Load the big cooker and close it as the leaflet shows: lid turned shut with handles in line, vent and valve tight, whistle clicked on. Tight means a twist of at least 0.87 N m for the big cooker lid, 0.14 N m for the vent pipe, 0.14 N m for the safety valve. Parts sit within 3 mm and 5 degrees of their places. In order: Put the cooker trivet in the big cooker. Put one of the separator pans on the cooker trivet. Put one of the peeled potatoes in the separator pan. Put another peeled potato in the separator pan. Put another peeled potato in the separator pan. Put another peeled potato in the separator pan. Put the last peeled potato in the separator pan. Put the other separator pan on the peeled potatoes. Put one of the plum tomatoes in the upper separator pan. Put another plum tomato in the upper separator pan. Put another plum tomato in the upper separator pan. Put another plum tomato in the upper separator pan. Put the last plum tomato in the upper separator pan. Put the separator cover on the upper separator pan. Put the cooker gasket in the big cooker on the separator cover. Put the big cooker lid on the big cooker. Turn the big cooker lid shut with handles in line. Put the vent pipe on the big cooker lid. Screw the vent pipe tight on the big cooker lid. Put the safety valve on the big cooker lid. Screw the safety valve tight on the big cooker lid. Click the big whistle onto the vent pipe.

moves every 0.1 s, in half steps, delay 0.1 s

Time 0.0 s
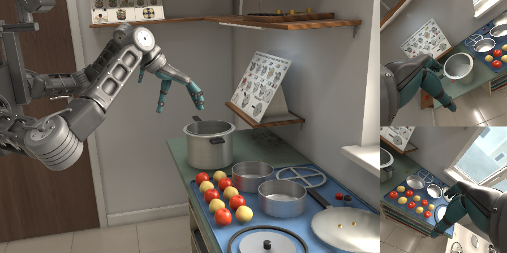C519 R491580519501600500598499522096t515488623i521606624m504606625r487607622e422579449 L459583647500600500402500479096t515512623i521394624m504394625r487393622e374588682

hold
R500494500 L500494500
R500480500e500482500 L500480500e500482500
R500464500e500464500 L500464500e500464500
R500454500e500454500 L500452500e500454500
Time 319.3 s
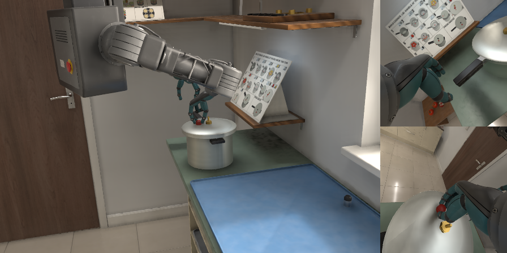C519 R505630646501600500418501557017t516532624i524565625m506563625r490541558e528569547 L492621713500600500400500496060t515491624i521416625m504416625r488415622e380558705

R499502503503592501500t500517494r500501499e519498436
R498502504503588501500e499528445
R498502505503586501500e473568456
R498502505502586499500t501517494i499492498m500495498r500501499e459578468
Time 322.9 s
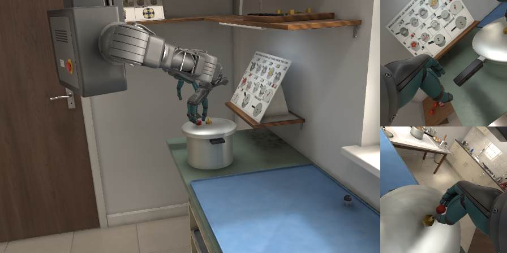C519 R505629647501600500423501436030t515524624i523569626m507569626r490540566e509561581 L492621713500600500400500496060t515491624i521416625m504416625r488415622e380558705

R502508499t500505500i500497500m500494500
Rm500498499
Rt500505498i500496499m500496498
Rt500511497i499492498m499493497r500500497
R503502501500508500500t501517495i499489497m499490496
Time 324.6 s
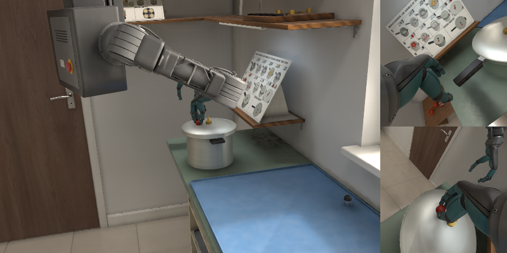C519 R505630646501600500463501593017t516530624i524563625m506562624r490542557e524580534 L493621713500600500400500496060t515491624i521416625m504416625r488415622e380558705

R500504504502594499500e458556487
R502504503502600499500i499493498m500494498r499501499
R502502503502592499500
R502502503503556498500
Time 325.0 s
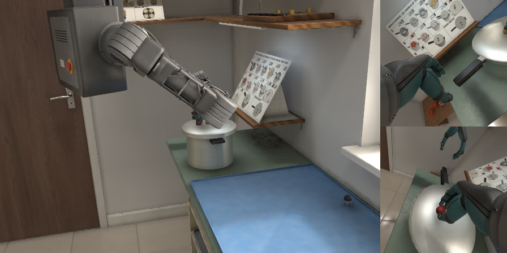C519 R505630646500600500532500595017t514530624i524562625m507561624r490543556e515591534 L492621713500600500400500496060t515491624i521416625m504416625r488415622e380558705

hold
hold
hold
R503498505t503513497i499496499m500497499
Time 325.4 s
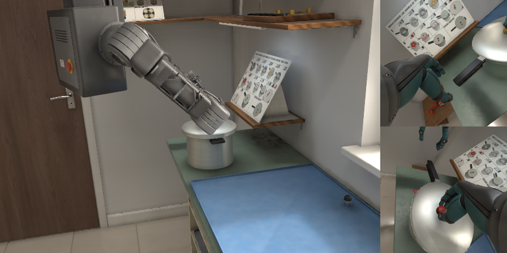C519 R505630646501600501546499589017t513529624i524562625m507561624r489543556e514592535 L492621713500600500400500496060t515491624i521416625m504416625r488415622e380558705

R503496505500494500500t501503500i500499500m500499500
R502496503500458500500t500499500i500502500m500502500
R502498503500418500500t500497500i500504500m500504500
R503498501500404500500t500496499i500507500m500507500r500499501
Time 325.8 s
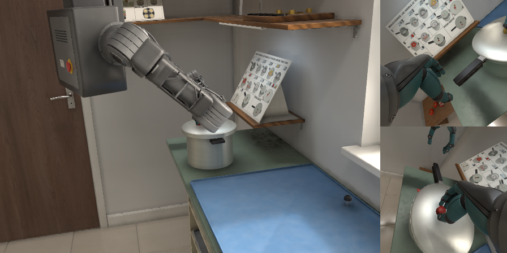C519 R505629646501600500526500596021t514527625i524563625m507563625r489543556e516590534 L492621713500600500400500496060t515491624i521416625m504416625r488415622e380558705

R503498501501406502500t500496499m500506500r500499505
R501498502501408502500t501498500r501497506
R501498502501408502500r501498507e523458537
R501496502501406502500i500501500r500499505
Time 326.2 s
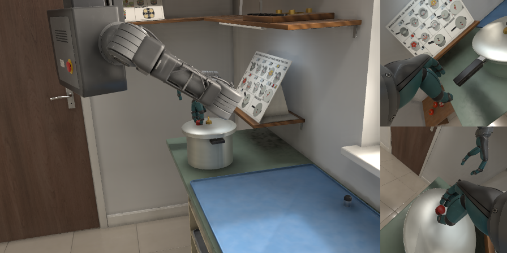C519 R505630647502600500451501587031t514523624i524569625m507569625r490540562e525578537 L492621713500600500400500496060t515491624i521416625m504416625r488415622e380558705

R503498501501402502500t501501500r500500504
R499498503499398503500e487472583
R498498501498396501500
R501496502500394500500e471460604
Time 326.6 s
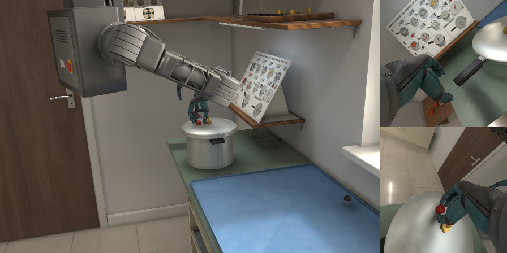C519 R505629647501600501408501539031t515524624i524570625m507569625r490540566e524574549 L492620713500600500400500496060t515491624i521416625m504416625r488415622e380558705

R498500501500394500500
R498500501499394498500e452452605
R498500501497394499500e442448600
R503498501497412499500
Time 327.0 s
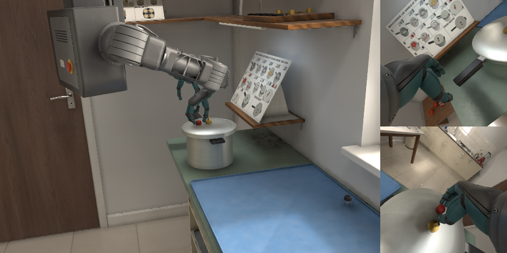C519 R505629647500600501411501454030t516524624i524570625m507569625r490540566e513563576 L492621713500600500400500496060t515491624i521416625m504416625r488415622e380558705

R503498501499452498500
R502500499499484498500
hold
R500500500
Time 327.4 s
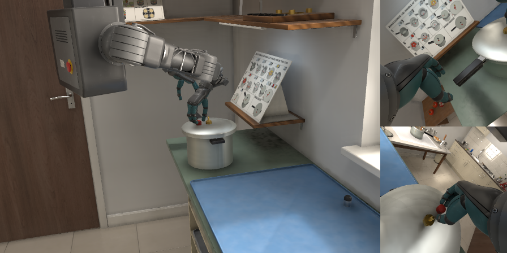C519 R505629647500600501424501435030t516524624i524570625m507569625r490540566e509561581 L492621713500600500400500496060t515491624i521416625m504416625r488415622e380558705

R500502500t499504500i500496500m500496500
R500506500
R500508500i500496500m500499500
Rt500503500i500501500m500502500
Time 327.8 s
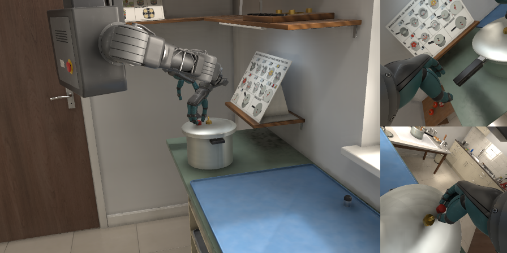C519 R505630647500600500424501436024t515528624i524567625m507567625r490540566e509561581 L492621713500600500400500496060t515491624i521416625m504416625r488415622e380558705

Rt500503500
Rt500503500
R500500500500516500500i499497500m500498500
R500500500500556500500t501507498i499493499m499495499r500500498
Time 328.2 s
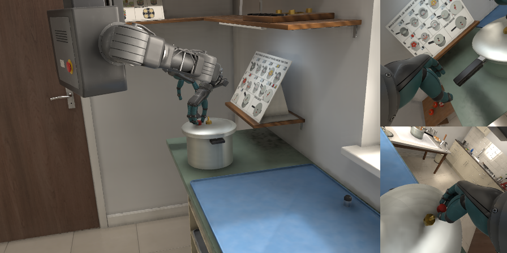C519 R505630647501600501421501439023t515531624i524569626m507569625r490540566e509562580 L492621713500600500400500496060t515491624i521416625m504416625r488415622e380558705

R502500499500590500500t502514496i499490498m499492498r500500497e561522424
R502500499500604500500t502515494i498489497m499492497
R500500500500606500500t502516495i498488497m500491497r500500497
R498500501503608501500r500500497e550526394
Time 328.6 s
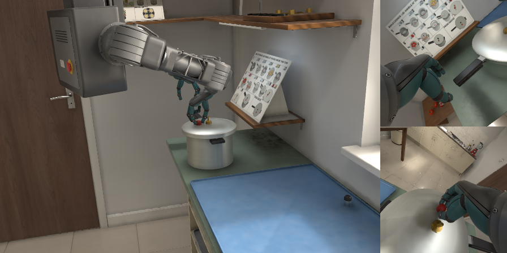C519 R505630646502600499400502506017t515534623i524567625m506565624r490540563e521568562 L492621713500600500400500496060t515491624i521416625m504416625r488415622e380558705

R499500503503606501500m500493498
R499500503503600501500m500495498r500500497
R499500503503596501500t501517494
R499500503501590502500
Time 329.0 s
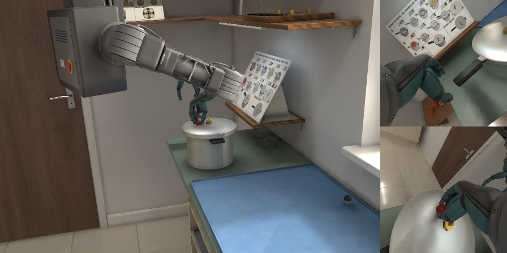C519 R505630646502600500432501573017t516532624i524565625m506563624r490541559e528570542 L492621713500600500400500496060t515491624i521416625m504416625r488415622e380558705

R498502505501586502500i498490497m500496499r500501498e490538450
R497502506503586501500e462576457
R498502505502590499500e454578471
R501502506501594497500t502518494i499493498m500497499r500501499
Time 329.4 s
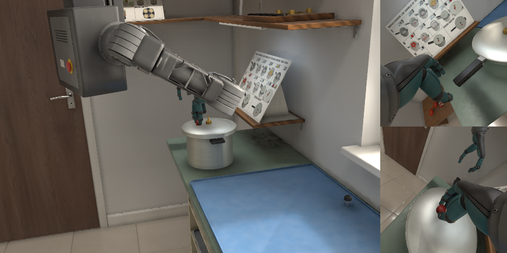C519 R505630646500600500489500599017t514531624i524564625m506563624r490541557e523581533 L492621713500600500400500496060t515491624i521416625m504416625r488415622e380558705

R501502506501600497500
R501502506502590499500
R502502508502552499500
hold
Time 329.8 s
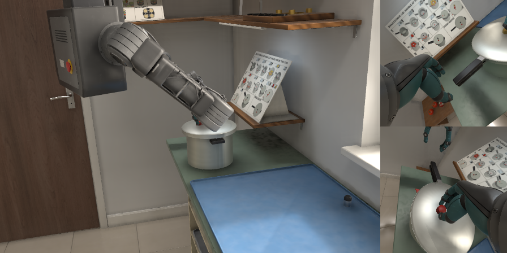C519 R505630646500600501546499589017t512530624i524562625m506563624r490542556e515591535 L492621713500600500400500496060t515491624i521416625m504416625r488415622e380558705

Rt506519494r500501499
hold
R504500507t504512497i499497499m500498499
R504496507499500498500t500502500i500499500m500499500r500499501
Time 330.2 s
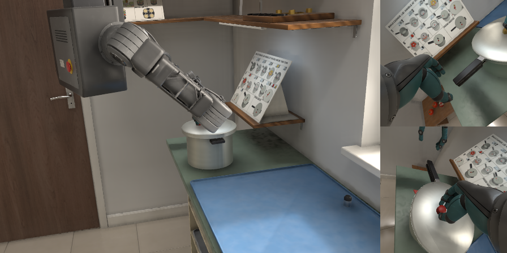C519 R505630646500600501547499588017t513530624i524563625m506562624r490543555e515591535 L492621713500600500400500496060t515491624i521416625m504416625r488415622e380558705

R503496505499484498500t499498500i500502500m500502500
R503498505497444499500t499497499i500504500m500504500
R504500502497412499500t500498499i500505500m500505500
R504498500500404500500
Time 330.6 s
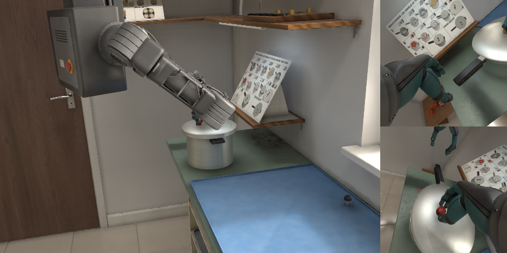C519 R505629647501600500512500599026t512525624i524566625m506566624r490542556e520585533 L492621713500600500400500496060t515491624i521416625m504416625r488415622e380558705

R503500501500408500500
R503500501500412500500t501499500i500501500r500499503
R503500501498412501500t502499501i500502501m500501501r500499505e518462540
R502500499498408501500t503499501m500502501r500499505
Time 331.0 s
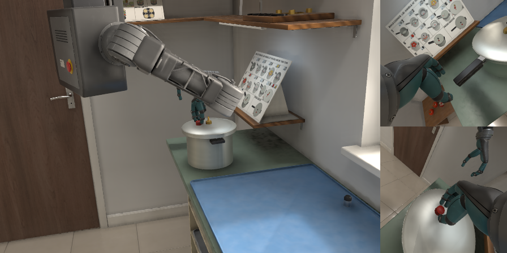C519 R505629647501600500449500586028t513524624i524568625m506568624r490541559e526577537 L492621713500600500400500496060t515491624i521416625m504416625r488415622e380558705

R501500502498402501500r500499506
R498500501498398501500e485476587
R498500501498396501500r500500503
R501498502500394500500e468462606
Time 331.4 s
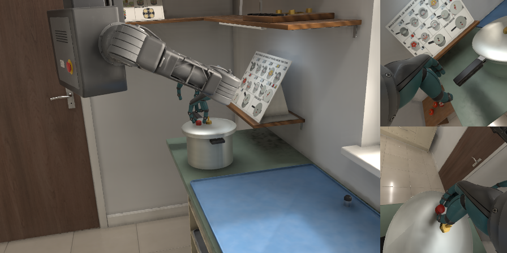C519 R505629647501600501404501529030t515524624i524569626m506569625r490540565e523572554 L492621713500600500400500496060t515491624i521416625m504416625r488415622e380558705

R498500501498394501500r500500501
R498500501497394499500e446452608
R500500500499394498500
R503496501499414498500e448464575
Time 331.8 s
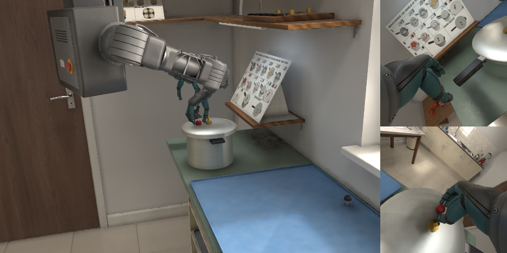C519 R505629647500600502412501453030t515524624i524569626m506569625r490540566e513563576 L492620713500600500400500496060t515491624i521416625m504416625r488415622e380558705

R502498499497454499500
hold
hold
hold
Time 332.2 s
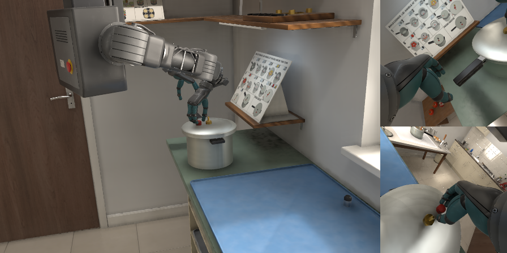C519 R505629647500600501423501436030t515524624i524570626m506569625r490540566e509560581 L492621713500600500400500496060t515491624i521416625m504416625r488415622e380558705

R500504500t500505500i500494500m500496501
R500508500
Rt500502500i499497499m500499500
Rt500503499i499497499m500499499r500500499
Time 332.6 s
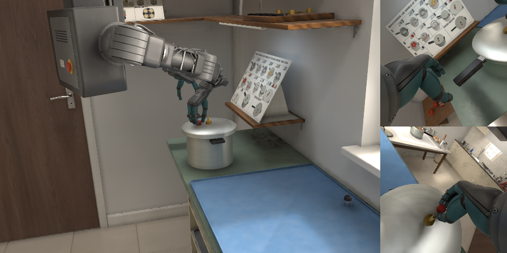C519 R505630647500600500423501436024t515528625i525567626m506567626r490540566e509561581 L492621713500600500400500496060t515491624i521416625m504416625r488415622e380558705

Rt501507498i499495498m500497498r500500497
R500502500500508500500t501512497i499492498m500494498
R500502500500544500500t501510497r500500497
R501500502502582499500t501510497i498492498m500494498r500500497
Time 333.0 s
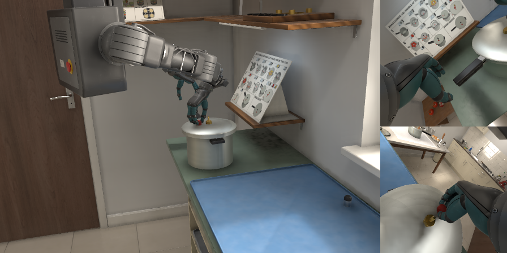C519 R505630647501600500415501447018t516533623i524566625m506566625r490540563e511562578 L492621713500600500400500496060t515491624i521416625m504416625r488415622e380558705

R501500502502602499500i498491498e566526410
R501500502500606500500r500500497
R501500502501606502500
R501500502503606501500t500509497r500501497e544520395
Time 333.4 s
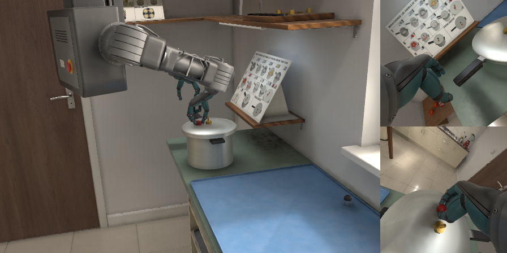C519 R505630646502600499402502519018t516532623i524566625m506565624r490540559e524568558 L492621713500600500400500496060t515491624i521416625m504416625r488415622e380558705

R502500503503604501500
R500500504503600501500
R500500504503594501500t499511497i499493498m500497499r500501498
R500500504503588501500e501524444
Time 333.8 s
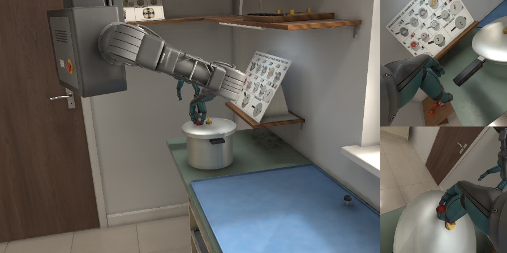C519 R505630646501600499440501580018t516531623i524564625m506563624r490542557e530569540 L492621713500600500400500496060t515491624i521416625m504416625r488415622e380558705

R500502504502586499500e476562454
R500502504502588499500e461576464
R502502503502590499500
R503502505502596499500t502512497i499496499m500499500r500501500
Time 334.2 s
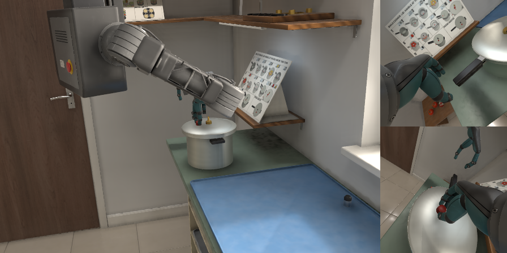C519 R505630646500600499500501600018t514530624i524563625m506563624r490542556e524582533 L492621713500600500400500496060t515491624i521416625m504416625r488415621e380558705

R503502505501598497500
R503500505502568496500
Rt503511497i499497500m500499500
Rt505510497i499499500
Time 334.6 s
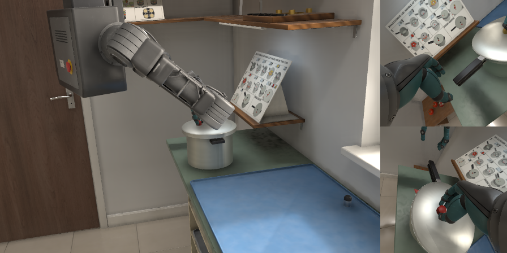C519 R505630646500600500546499589018t512530624i524562625m506564624r490543556e517589535 L492621713500600500400500496060t515491624i521416625m504416625r488415622e380558705

Rt505509498m499500500
R503502505500502500500t504507498m500501500
R502498503t501503500i500499500
R500494504500496500500t499500500i500501500
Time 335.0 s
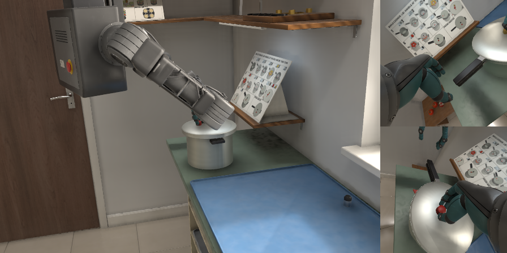C519 R505630646500600500547500588020t514528624i524563625m506564624r490543556e517589536 L492621713500600500400500496060t515491624i521416625m504416625r488415622e380558705

R500494504500472500500t499498500i500503500m500503500
R502498503502444499500t500497500i500505500m500504500
R503498501502428499500
R502498499500424500500
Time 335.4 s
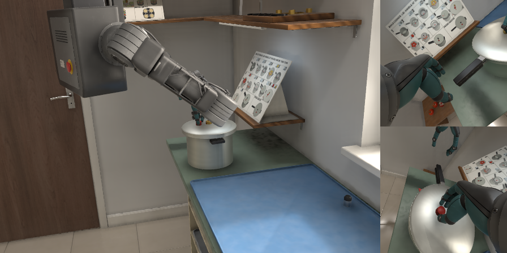C519 R505630647501600500514499599028t513524624i524567625m506568624r490543556e522584533 L492621713500600500400500496060t515491624i521416625m504416625r488415622e380558705

R500498500500424500500t501499500i500502500m500501500r500499502
R503498501501428502500m500501501r500498506
R503498501501454502500t502499500m500501501r500497507
R501498502501482502500r500498506
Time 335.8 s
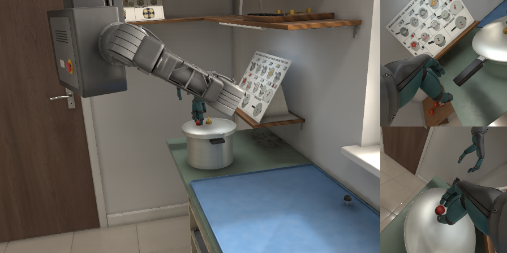C519 R505629647501600501469500595030t514524624i524569625m506569625r490541560e526578534 L492621713500600500400500496060t515491624i521416625m504416625r488415622e380558705

Rt501500500m500501500r500500504
Rr500500503
Rt500505500i500496500m500495500
R498504497i500495500m500495500
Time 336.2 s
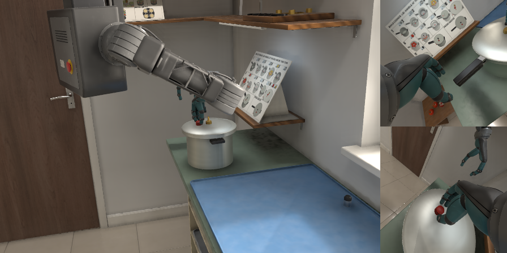C519 R505629647501600501465499594029t515525624i524569625m506569625r490540566e526577535 L492621713500600500400500496060t515491624i521416625m504416625r488415622e380558705

R496508493t500505500i500495500m500495500
Rt500499500i500495500m500495500
R499504498t501503499i500498499m500498499
Rt501513496i499494498m500494497r500501498
